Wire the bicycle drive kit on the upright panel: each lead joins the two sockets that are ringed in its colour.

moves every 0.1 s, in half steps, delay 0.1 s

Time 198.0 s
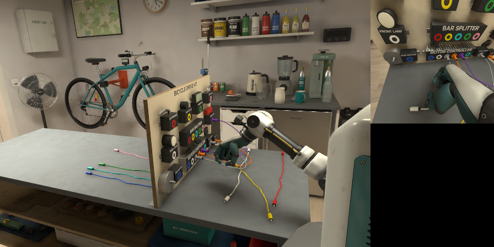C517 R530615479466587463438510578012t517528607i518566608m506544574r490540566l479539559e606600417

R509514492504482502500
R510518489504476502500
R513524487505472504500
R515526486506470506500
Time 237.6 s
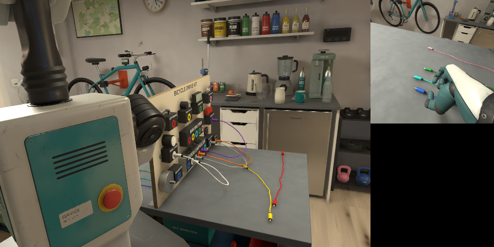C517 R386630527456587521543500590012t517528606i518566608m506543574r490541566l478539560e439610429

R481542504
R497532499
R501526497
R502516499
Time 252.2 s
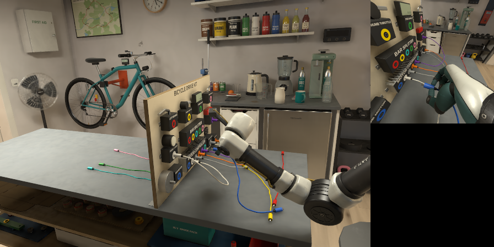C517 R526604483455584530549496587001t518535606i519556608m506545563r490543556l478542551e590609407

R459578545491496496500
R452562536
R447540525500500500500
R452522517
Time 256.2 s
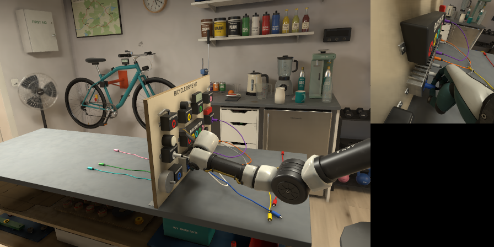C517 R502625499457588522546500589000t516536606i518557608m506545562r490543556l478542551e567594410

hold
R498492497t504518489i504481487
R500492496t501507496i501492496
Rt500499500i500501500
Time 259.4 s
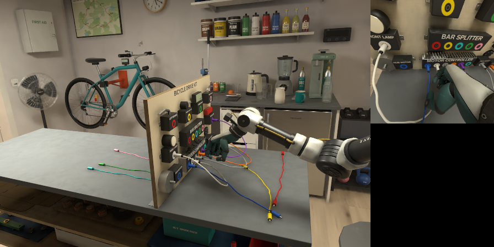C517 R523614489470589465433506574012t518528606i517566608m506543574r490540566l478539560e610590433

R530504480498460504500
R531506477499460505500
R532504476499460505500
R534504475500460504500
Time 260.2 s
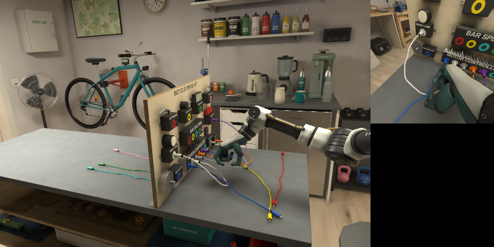C517 R535617481486587453405502532012t518528606i517566608m506543574r490540566l478539560e619583437

R515500486501484502500
R511498491
hold
R501496497500500500500
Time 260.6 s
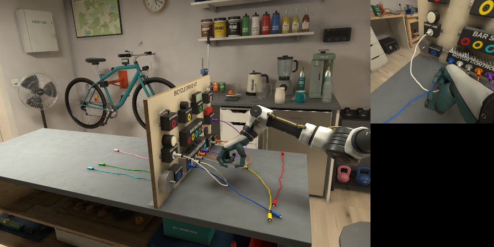C517 R538618479489587452403500523012t518528606i517566608m506543574r490540566l478539560e620582438

hold
R501496497
B503502500
B512506500
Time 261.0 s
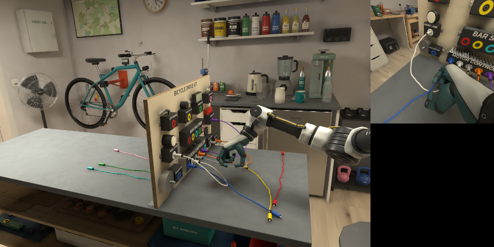C517 R538618479489587452403500523012t518528606i517566608m506543574r490540566l478539560e620582438

B524512500
B532516499
B533517499
B527514500
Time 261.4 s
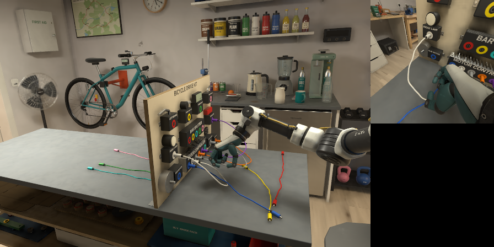C517 R527618478489587452403500523012t518528606i517566608m506543574r490540566l478539560e611582437

B515508500
hold
hold
hold
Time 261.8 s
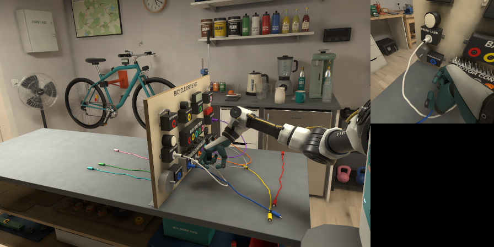C517 R521618478489587452403501523012t518528606i517566608m506543574r490540566l478539560e604582437

R495498496
hold
hold
hold
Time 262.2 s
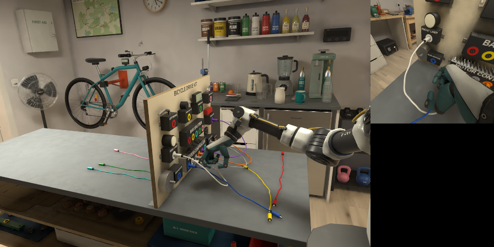C517 R521618478489587452403500523012t518528606i517566608m506543574r490540566l478539560e603582437

hold
hold
hold
R508496493500494500500
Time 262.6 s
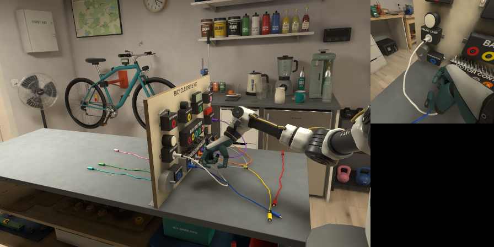C517 R521618478489587452403500523012t518528606i517566608m506543574r490540566l478539560e603582437

R515494486500488500500
R525494483502484499500
R532494479502480499500
R540494474500472500500
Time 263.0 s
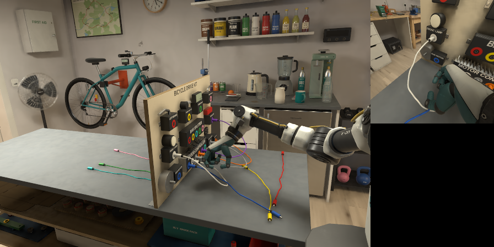C517 R525617476493587452401501515012t518528606i517566608m506543574r490540566l478539560e605581438

R549492468500466500500
R553494464500462500500
R555494460502462499500
R553498456500460500500
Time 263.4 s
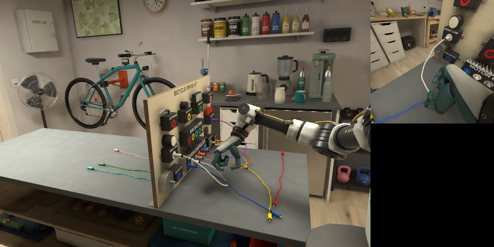C517 R535617471504587452400501492012t518528606i517566608m506543574r490540566l478539560e609578439

R551500458500460500500
R548506455500460500500
R543510451500460500500
R541516448500460500500
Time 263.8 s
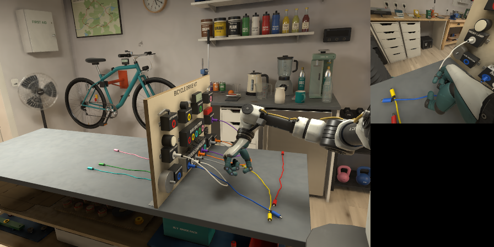C517 R545618463517588455406501466012t518528606i517566608m506543574r490540566l478539560e614575439

R538516447500460500500
R536518448500462500500
R533516450498464501500
R526514459497470499500
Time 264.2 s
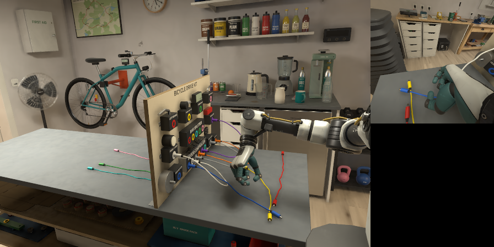C517 R553622453528588461419500442012t518528606i517566608m506543574r490540566l478539560e618575438

R520510467499476498500
R515508475500482500500
R511506479500486500500
R506502487
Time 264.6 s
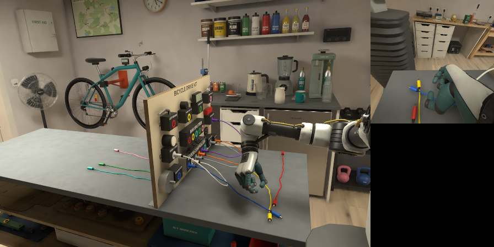C517 R557625447534588466429500430012t518528606i517566608m506543574r490540566l478539560e620576437

hold
hold
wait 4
R499498498
hold
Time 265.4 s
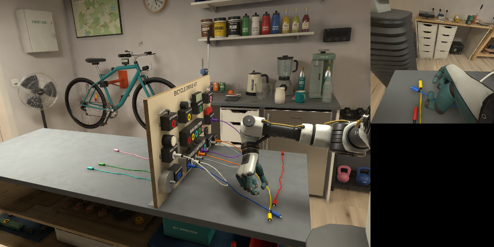C517 R557625446535587466430500428012t518528606i517566608m506543574r490540566l478539560e620577437

hold
hold
R511506487500502500500t500501500i500499499
R523516477500506500500t500503500i501496499m500500499r500500499l501500499
R533524469500510500500t500501500i500499500m500501500r500500501l501500500
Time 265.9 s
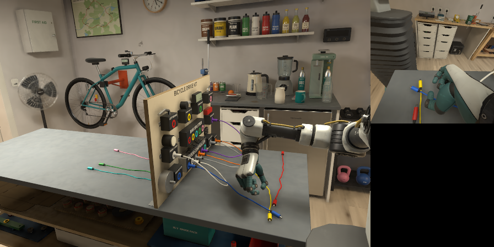C517 R558626446535587466430500429012t518528606i517566608m506543574r490540566l478539560e620576437

R532528464501510502500t500503499i500497499m500500499r500500499l500500499
R530536464501510502500t499500500i499500500m500500501r500500501l500500501
R527544467500508500500t500502499i500497499m500500499r500500499l500500499
R518540480500506500500t500499501i500500501m500500501r500500501l500500501
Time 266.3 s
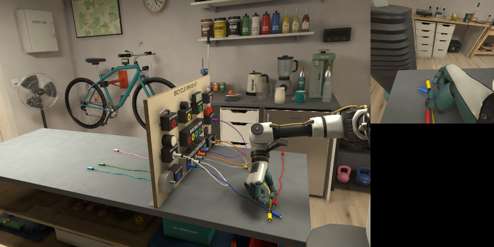C517 R564632440532588464426500433008t518530605i518564607m506543573r490540566l479539559e629564438

R508532490t500502500i500497500m500500499r500500499l500500499
R501524497t500500501i500500501m500500501r500500501l500500501
R498518497t500503499i500497499m500500499r500500499l500500499
R498510497500500500500t500500501i500501501m500500501r500500501l500500501
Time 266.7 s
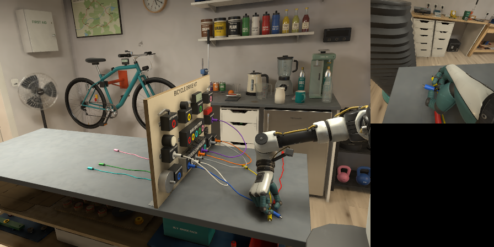C517 R566640437531588463424500435006t517531606i518562607m506543573r490540566l478539559e631567437

R503508501
R509508507t500499501
R514508512i498504504
R519510516i498504504
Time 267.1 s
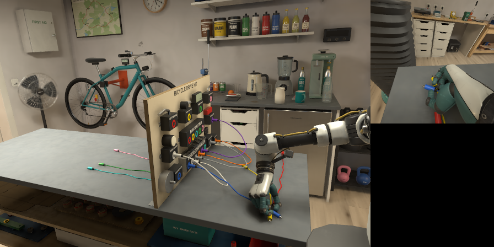C517 R566640437530588463424499435005t517532607i519561605m506543574r490540566l478539560e631569436

R522508517i498503504
R518512515
R517516513t500505500i499497502
Ri500494500
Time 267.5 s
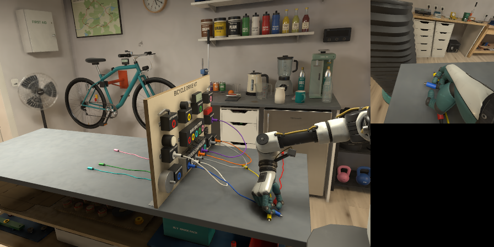C517 R569640440530588462424498435008t517531607i518566609m506543574r490540566l478539560e631566437

R507516503i500498499
hold
hold
Ri498500500
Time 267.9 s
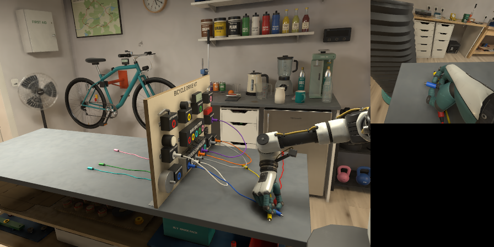C517 R570641440529588462424497435004t518536607i519566608m506543574r490540566l478539560e631567436

Rt500496499i498499499r500500499l501500499
Rt501498498i499496499m500500498r500500498l501500498
Rt501502497i500493498m500500497r500500497l501500497
Rm500500497r500500497
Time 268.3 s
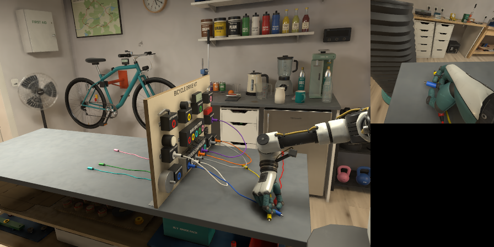C517 R570641440529588462424497435006t518534606i519568606m506543574r490540566l479539559e631567436

Rt500503499m500500497
Rt500499501i499497501m500500499
Rt499495502i499500502m500500502r500500501l500500501
R503502505t499491502i499502503m500500504r500500502l500500502
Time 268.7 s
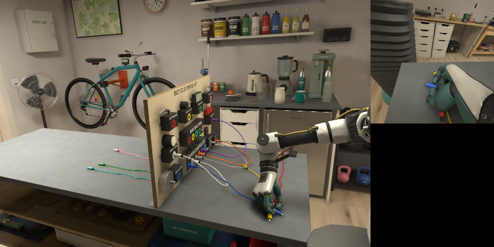C517 R570641440529588462424497435001t518537604i520564605m506543570r490540563l479539557e631567436

R500490504
R486472508i498501502r500500502l500500502
R468454510
R455442515i498500500
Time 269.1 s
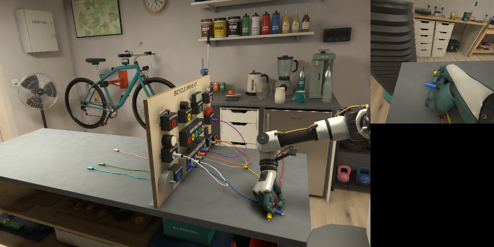C517 R570640441530588462424499435011t517529606i519566608m506543574r490540565l479539559e631564437

R450438518
R455444518
R463454515
R477472509
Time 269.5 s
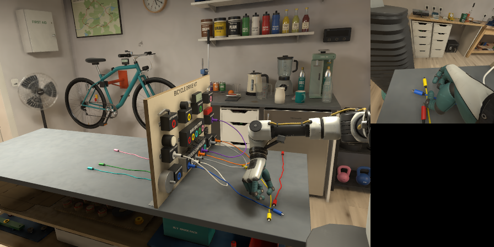C517 R561629445531588463424500435011t517528606i517566608m506543574r490540566l479539560e626569438

hold
hold
hold
hold
R518514487500498500500t500502501i500497500
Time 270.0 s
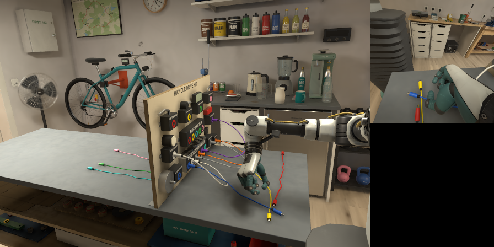C517 R558625446531587463424500435011t517528606i517566608m506543574r490540566l479539560e624571438

R535532477500496500500t500502500i500497499l500500499
R550546470500494500500t500501500i500499499l500499500
R550546470500494500500t500502499i500498499l500500499
R537546476500494500500t500499500i500500501l500500501
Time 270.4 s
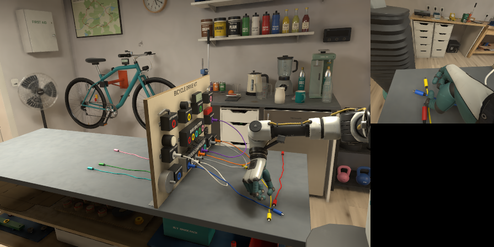C517 R564631443532587463425500433009t517530606i518564607m506543574r490540566l479539559e628567438

R520542486t500501499i500498499l501500500
R506534494t500499500i500500501
R501522497
R498510497i500500501
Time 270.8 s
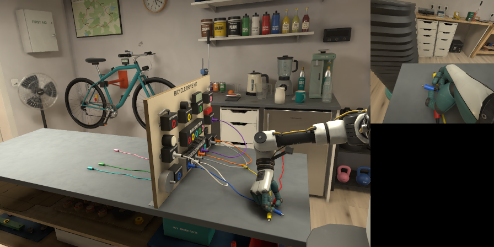C517 R569640440533587464427499432008t517531606i518563607m506543574r490540566l479539560e630569436

R501508497t500500501
R507512503
R511516507t500505500i500497501
R510516505
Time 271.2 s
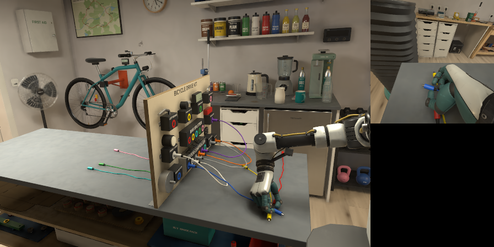C517 R568640440532587464427498432008t517530607i518563607m506543574r490540566l479539559e630571435

Rt500505500i499496501
R505516501i499496500
hold
Rt500501500
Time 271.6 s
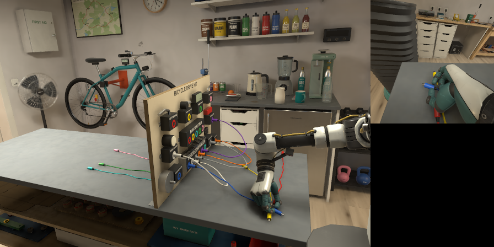C517 R569641441531588463427497431003t517535607i519563608m506543574r490540566l479539559e629572435

Rt500498499i499499500
Rt501500498i500497499m500500498r500501498l500501498
Rt501503497i500494498m500500497r500500497l500500497
Rm500500497
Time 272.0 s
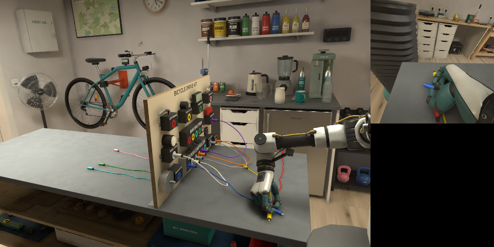C517 R569641441531588463427497431003t518536605i519563606m506543573r490540565l479539558e629572435

Rt500502499i500494499m500500498r500500498l500500498
Rt500498501i500497500m500499500r499500500l501500500
Rt499492502i499501501m500500502r500500502l500500502
Rt499490503i498504502m500500504r500500502
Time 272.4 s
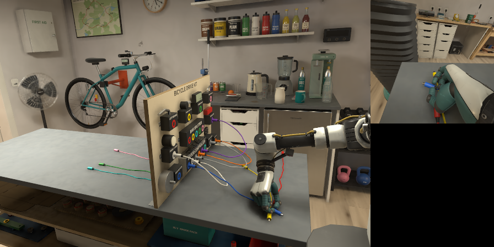C517 R569641441531588463427497431001t518537604i519563606m506543571r490540563l479539557e629572435

Rr500500502
Rt500496501i498503503r500500502l500500502
R503508498
R503498498i498501503l500500501
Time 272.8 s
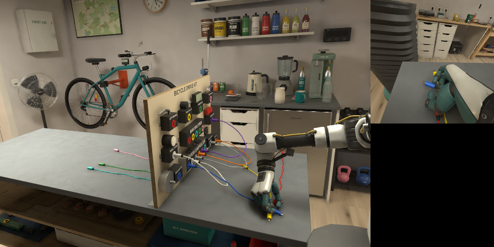C517 R569641441531588463427497431011t517528607i519566606m506543574r490540566l479539559e629572435

R498486501
R486468511i498500502
R470450520
R463440527i500499499
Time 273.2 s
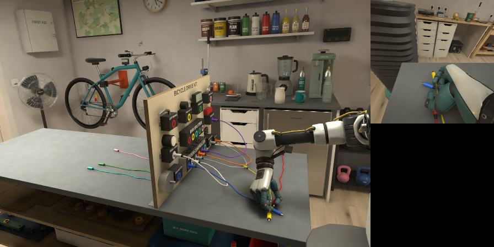C517 R568637443532587464427499432012t518528607i517567609m506543574r490540566l479539560e629570436

R463440527
R467448522
R475460517
R486478508
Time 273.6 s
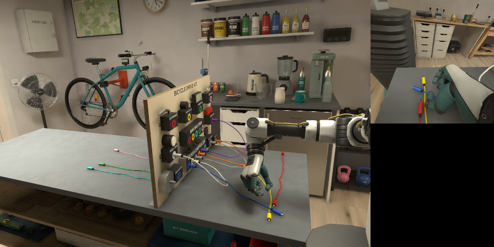C517 R561627448533587464427500432012t518528607i517566608m506543574r490540566l479539560e624572438

hold
hold
hold
hold
R515510482i501499499
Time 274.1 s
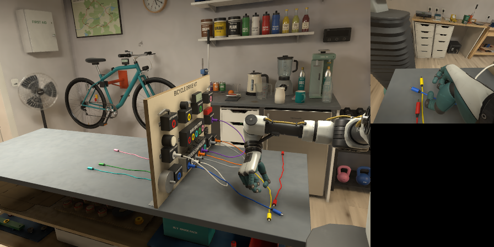C517 R560625449533587464427500432012t518528607i517566608m506543574r490540566l479539560e622573438

R530526468500502500500t500503498i501496498m500500499r500501499l500500499
R542542456500504500500t500503500i500498500m500501500r500501500l501500500
R540548458t500502499i500498499m500500499r500500499
R527548467500504500500t500500501i500501501m500500501r499500500
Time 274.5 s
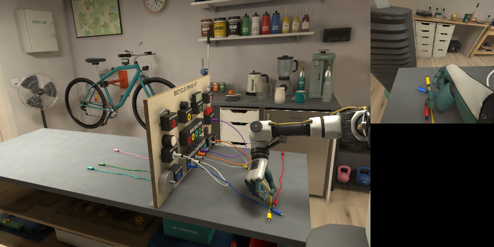C517 R566632443533587464426500433009t518530606i518564607m506544574r490540566l479539559e628567438

R514542480t500501499i500498499m500500499l500500499
R505534492t500503499i500496499m500500497r500500497l500500498
R501524497t500500501i500500501m500500501r500500501l499500500
R499512498t500499501i500501501m500500501r500500501l500500501
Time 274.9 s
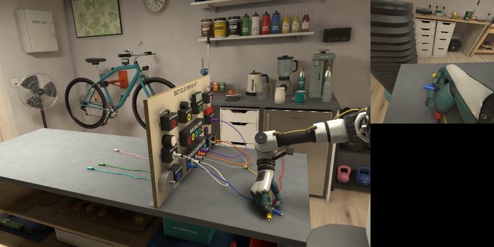C517 R569640440532587463425500434006t518532605i518562607m506543572r490540564l479539558e630567437

R502506499m500500502
R507510503502500499500i499504502
R511516507t500505500i500498502
hold
